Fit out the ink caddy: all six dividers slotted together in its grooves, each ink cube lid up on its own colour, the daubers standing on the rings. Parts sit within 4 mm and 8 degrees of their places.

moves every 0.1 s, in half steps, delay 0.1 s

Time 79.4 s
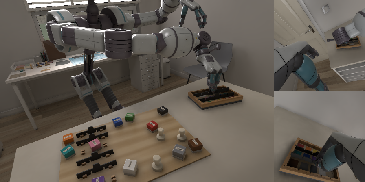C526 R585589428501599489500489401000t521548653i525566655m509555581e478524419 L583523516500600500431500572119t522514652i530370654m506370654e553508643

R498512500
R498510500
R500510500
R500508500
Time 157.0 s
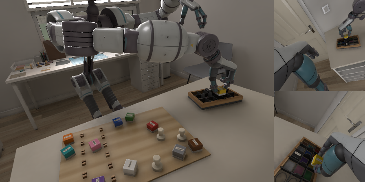C526 R588582413503600501598497520016t521532653i523582655m509555580e450511393 L582522516500600500431500572119t522514652i530370654m506370654e553509643

hold
hold
R500504500500502500500
R502506502500504500500
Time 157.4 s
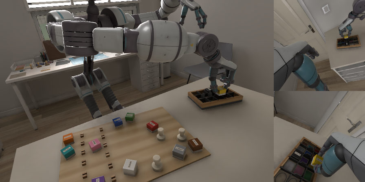C526 R588582413503600501598497520016t521532653i523582655m509555580e449511393 L583523516500600500431500572119t522514652i530370654m506370654e553509643

R502510502
R502510502
R500512500
R500510500
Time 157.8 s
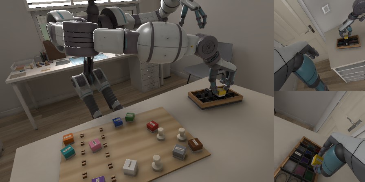C526 R589584414503600501598497519016t521532653i523582655m509555580e450512393 L583523516500600500431500572119t522514652i530370654m506370654e553509643

R500510498t502507499
R500510500
R500510500
R500510500
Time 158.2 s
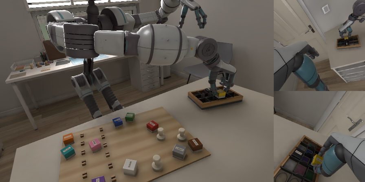C526 R589586413503600501598497519016t522532653i523582655m509555580e450513393 L583523516500600500431500572119t522514652i530370654m506370654e553509643

R500510500
R500512500
R500512500
R500512500e502498502
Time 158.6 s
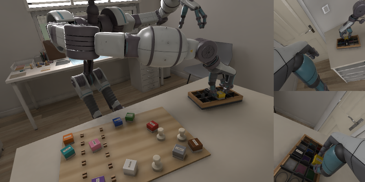C526 R589588413503600501598497519016t522532653i523582655m509555580e450514393 L583523516500600500431500572119t522514652i530370654m506370654e553509643

R500508500
R500506500
R498508500
hold
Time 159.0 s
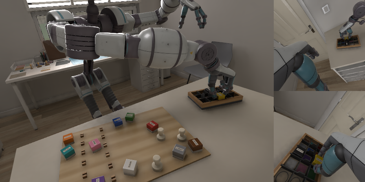C526 R589590413503600501598497519016t522532654i523582655m509555580e450515393 L583523516500600500431500572119t522514652i530370654m506370654e553508643

hold
hold
R500500500t500503499i500496499
R500502500t499500500i500499500
Rt500499500i500501500
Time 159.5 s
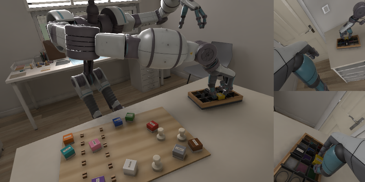C526 R588590413503600501598497519017t522531653i523582655m509555580e450515393 L583523516500600500431500572119t522514652i530370654m506370654e553508643

hold
Rt500499500i500501500
R500498500i500501500
R500488500t500495500i499506500m500500501
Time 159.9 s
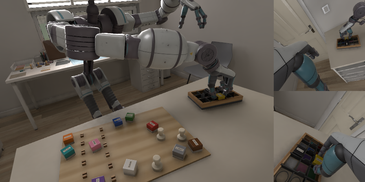C526 R588590413503600501598497519019t522530654i523584655m509555580e450515393 L583523516500600500431500572119t522514652i530370654m506370654e553508643

R498472500t500494500i499507500m500499506
R490448492t499496500i499505500m500500507
R474434480t500499500m500500508
R446444457i500500499m500500506e442464466
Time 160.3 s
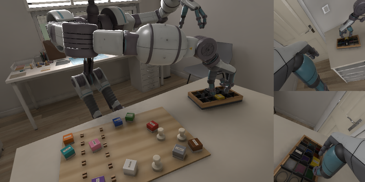C526 R586582412503600500598497519027t522525654i522590655m509555588e447511391 L583523516500600500431500572119t522514652i530370654m506370654e553508643

R421470439e426480457
R408490428t500501500m500500503e410494453
R406500428502498502500e409508457
R408500426e408506463
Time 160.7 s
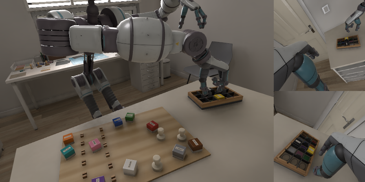C526 R569577398504600500598496519026t522526654i522590654m509554592e430508382 L582522516500600500431500572119t522514652i530370654m506370654e553508643

R408502428e411510468
R408502428502498500500e410508472
R406502428e411508476
R406502426e412506480
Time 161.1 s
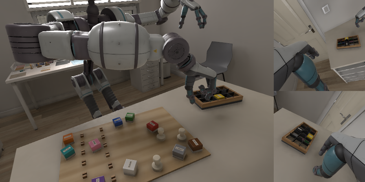C526 R553578386504600501598496520025t522526654i522590654m509554592e416509378 L583523516500600500431500572119t522514652i530370654m506370654e553508643

R408500426e413508485
R408502428500498502500e419510488
R408502428e422510491
R408502428e419508494
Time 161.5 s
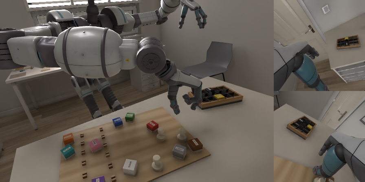C526 R534578371504600500598496521025t522526654i522590654m509554592e397511374 L583523516500600500431500572119t522514652i530370654m506370654e553508643

R406500426e423508497
R406500428502498502500e426508500
R408500428e430508503
R408504428e436508504
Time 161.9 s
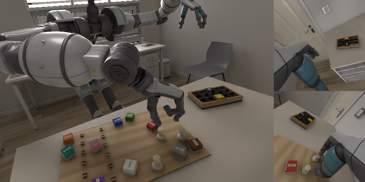C526 R515578356503600501597497522025t522526654i522590654m509554592e381512373 L583523516500600500431500572119t522514652i530370654m506370654e553508643

R408500426e439506505
R408502428e441506507
R408502428500498502500e445506508
R408498426e449502509
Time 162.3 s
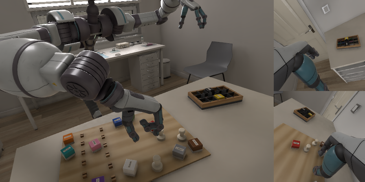C526 R494578340503600501597496523025t522526654i522590654m509554592e365514375 L583522516500600500431500572119t522514652i530370654m506370654e553508643

R406502428e455504508
R408500428e461504508
R409502428e465506509
R415502432500498502500e472502508
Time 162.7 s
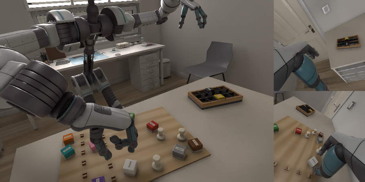C526 R478578327503600501597497524025t522526654i522590654m509554592e358515376 L583522516500600500431500572119t522514652i530370654m506370654e553508643

R423502440e478500505
R445500455e487500503
R465500472e491500504
R484498488
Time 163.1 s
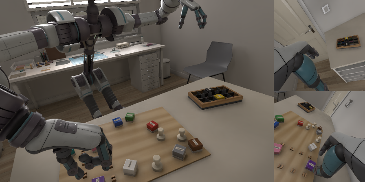C526 R464578316503600501597497525025t522526654i522590654m509554592e353516378 L582523516500600500431500572119t522514652i530370654m506370654e553508643

hold
hold
R502500500500500500500
hold
